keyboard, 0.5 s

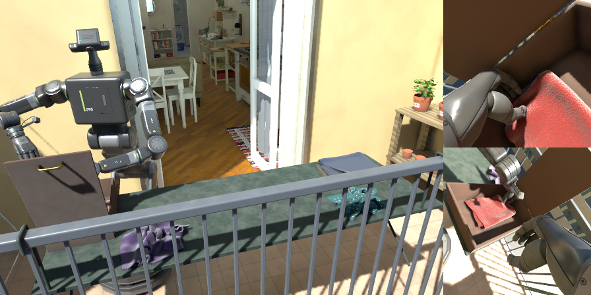R -856 620 1234, 0 100 0, 76 0 -65, 29, tips 15 25 124, 21 69 125, 4 69 125, -12 69 122, -28 71 109. L -570 822 1067, 0 100 0, -26 0 96, 26, tips 15 -27 124, 21 -66 125, 4 -69 126, -12 -67 122, -28 -69 110. Base. Camera 1623, -2 42 91, 100 4 0

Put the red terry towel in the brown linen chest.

R> x1 L> r56 w2 e6 x1 middle 0 3 0
